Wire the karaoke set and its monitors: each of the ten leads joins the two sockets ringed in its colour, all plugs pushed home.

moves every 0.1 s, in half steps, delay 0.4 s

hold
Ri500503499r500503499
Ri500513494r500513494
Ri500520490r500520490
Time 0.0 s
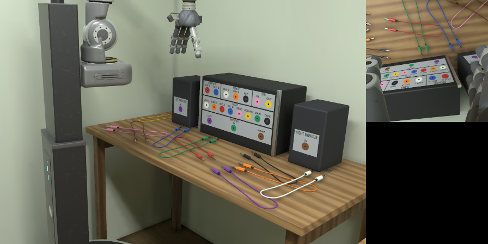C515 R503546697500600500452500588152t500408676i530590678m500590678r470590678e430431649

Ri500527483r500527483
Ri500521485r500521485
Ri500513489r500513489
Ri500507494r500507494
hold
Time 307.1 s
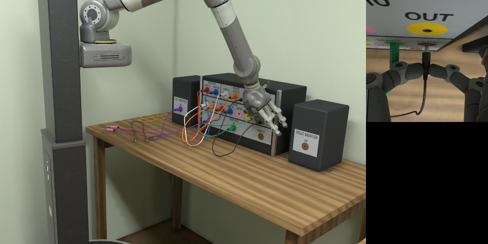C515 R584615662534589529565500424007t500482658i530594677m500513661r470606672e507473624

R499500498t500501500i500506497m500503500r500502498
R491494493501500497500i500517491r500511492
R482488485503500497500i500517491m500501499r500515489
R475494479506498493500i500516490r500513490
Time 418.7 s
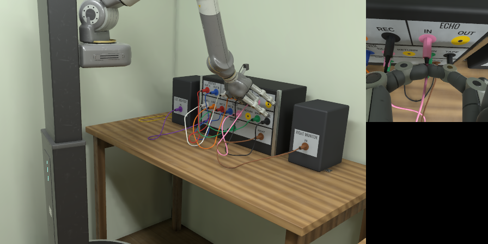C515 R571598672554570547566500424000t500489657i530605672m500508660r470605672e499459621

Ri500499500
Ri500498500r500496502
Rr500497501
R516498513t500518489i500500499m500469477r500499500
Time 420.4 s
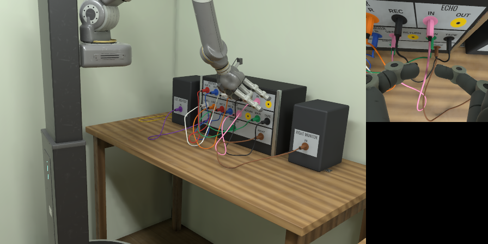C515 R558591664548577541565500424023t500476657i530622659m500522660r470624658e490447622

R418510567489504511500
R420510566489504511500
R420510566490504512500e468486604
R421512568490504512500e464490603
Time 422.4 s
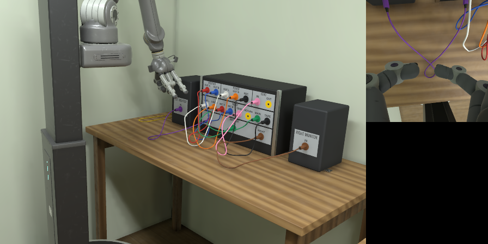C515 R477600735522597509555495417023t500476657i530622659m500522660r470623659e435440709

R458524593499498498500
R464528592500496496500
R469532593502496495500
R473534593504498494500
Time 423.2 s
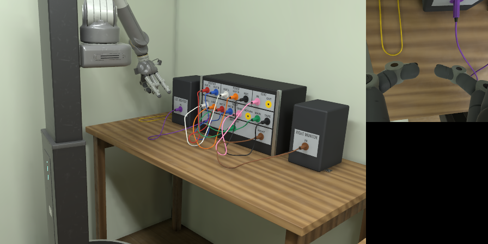C515 R459610773525597508557492418023t500476657i530622659m500522660r470623659e403460725

R496556585504498494500e491594522
R500560575504498494500
R509556552505498496500
R511544530506498498500
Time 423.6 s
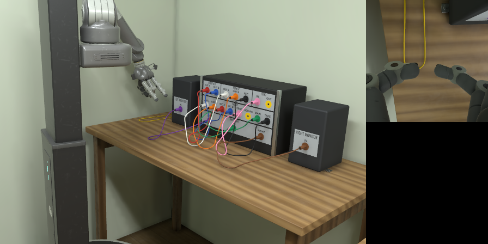C515 R455621796529595511558491419023t500476657i530622659m500522660r470623659e393484733

R509522512
R505504502
hold
hold
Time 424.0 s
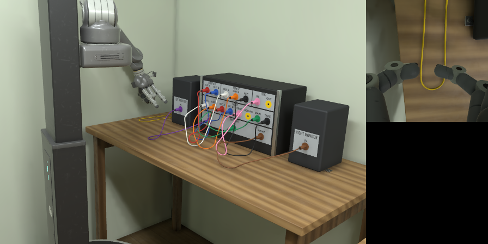C515 R455632808532594512559490419023t500476657i530622659m500522660r470623659e393500736

R501522497
R501544497500502500500
R501558497
R500556500500502500500
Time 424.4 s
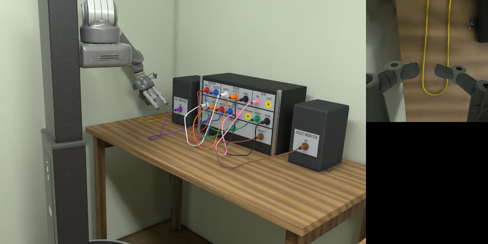C515 R456634809532594514559491420023t500476657i530622659m500522660r470623659e395503737

R499546498
R499534498
R500526500
R502524499
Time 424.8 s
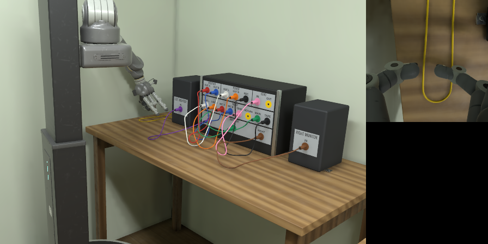C515 R456644809533594513558491419023t500476657i530622659m500522660r470623659e396510737

R500514500
Rt500500501
hold
Rt500499502
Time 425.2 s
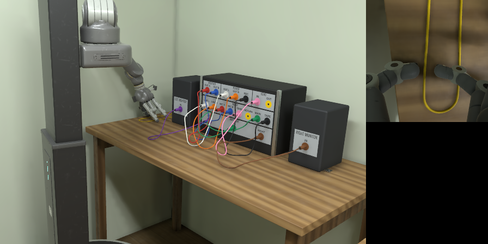C515 R456652809533594513557491419022t500476657i530622659m500522660r470623659e397519737

Rt500502502i500503498m500496500r500502498
Rt500503502m500495500
Rt500503501m500495500
Rt500503501m500495500
Rt500503501m500495500
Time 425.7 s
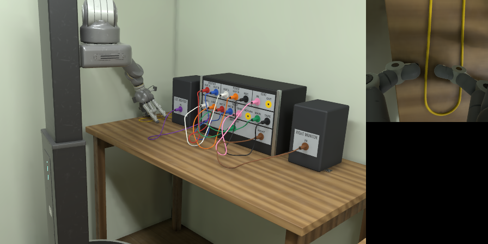C515 R455652809532594513558492419021t500477657i530622659m500522660r470623659e397519737

Rt500503501m500495500
Rt500503501m500495500
Rt500503501m500495500
Rt500504501m500495500
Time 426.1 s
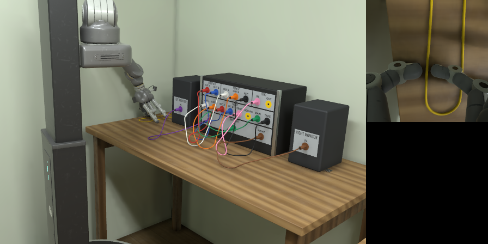C515 R455652809532594514558492419012t500480657i530624657m500516660r470622660e397519737

Rt500504500
Rt500504500m500495500
Rt500504500m500495500
Rt500504501
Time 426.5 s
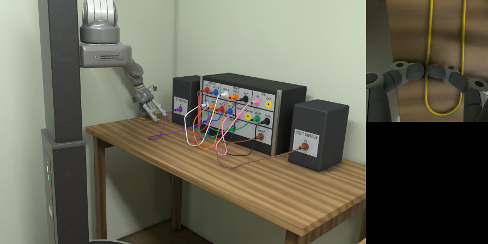C515 R455652809532594514558492419003t500484658i530625657m500510660r470622660e397519737

Rt500499500m500499499
Rt500507496i500497503m500487492r500501499
Rt500514490i500493506m500476482r500498502
Rt500520486i500493506m500468474r500494505e490512495
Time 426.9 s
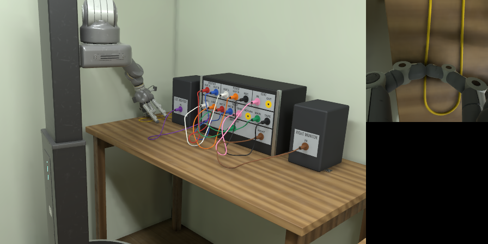C515 R455652809532594513558492419000t500487658i530625657m500507661r470622660e397519737

Ri500492506r500492506e483520494
Ri500492506r500492506e483522494
R501506497i500492506r500492505e482522492
Rt500520486i500492505e482522492
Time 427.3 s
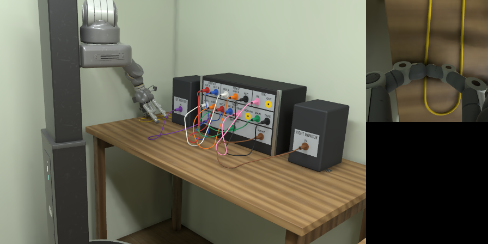C515 R455652809532594513558492419000t500488658i530619662m500506660r470619662e397520737

R491496493502498499500i500492505r500494504
R479484484503494497500i500492505
R467474476502490495500t500521485i500492505m500468473
R462470467500486496500i500493503
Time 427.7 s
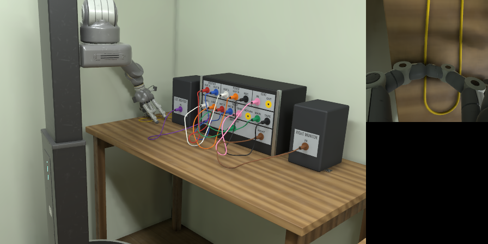C515 R456652808533594512557490419000t500487658i530611668m500506661r470613666e393523736

R451476454500482496500t500519487i500496502m500471476r500503498
R438486444501480497500t500516490i500495502m500475482r500502499
R429492437501478497500t500515490i500495502r500503498
R429494435499476498500t500517488m500472478r500504497
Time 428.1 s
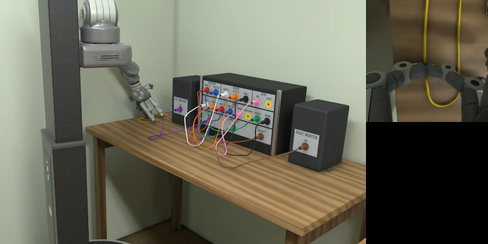C515 R450647803535592515563488423000t500488658i530600674m500506661r470603673e384516733

R429496435500474500500t500519486m500469475
R429496437500474500500t500521484m500467472r500505497
R429494437500476500500
R427494438500476500500i500501500
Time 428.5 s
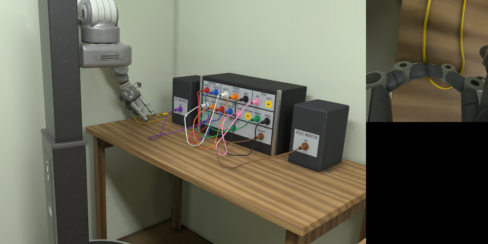C515 R435644790534592522575488435000t500488659i530594677m500506662r470603673e376501730

R429496437500474500500
R431498436500474500500
R433496435500474500500
R437496430500472500500
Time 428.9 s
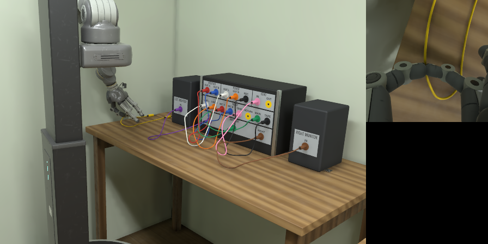C515 R418643776529591529587488452000t500488659i530594677m500506662r470607671e379487729

R451496427500468500500
R469498424501466502500
R492500426501464502500
R512500429498462501500e537508518
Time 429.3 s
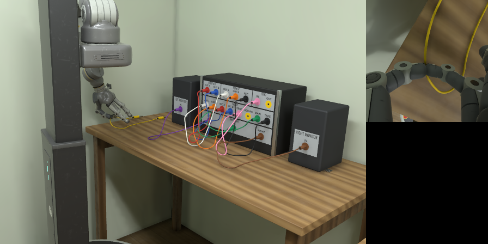C515 R405642763524591534594487468000t500488659i530595677m500506662r470608671e379482727

R530502433498462501500e544514522
R544502434498464501500e557520526
R555502437498464501500e568526528
R565502439498464501500e570530527
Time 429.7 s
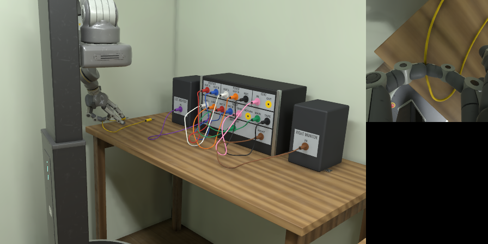C515 R400642747514591540599487495000t500488659i530595677m500506662r470608671e383481728

R569504440496464501500e569534523
R567504441496466501500e565540518
R566506441498472501500
R563508446499476498500
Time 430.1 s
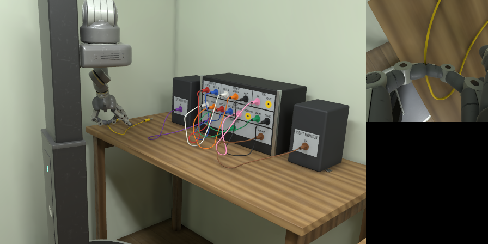C515 R410642732502591541596487524000t500488659i530595677m500506662r470608671e394485734

R560510450497482499500e552546508
R556512451497488499500e548542508
R555514454497492499500e549542505
R555514454497494499500e548546501
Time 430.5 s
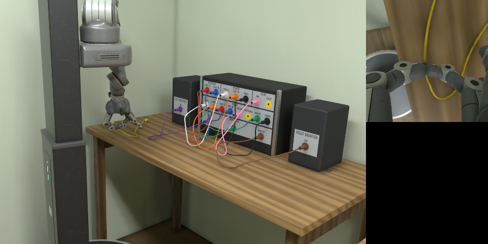C515 R426643718492592538587488549000t500488659i530595677m500506662r470608671e412495739

R556514456499496498500e549544501
R554514456499496498500t500520486i500499500m500470475e549542499
R548514458497496499500m500469475
R542512463497496499500t500517489i500497501m500473480r500498501
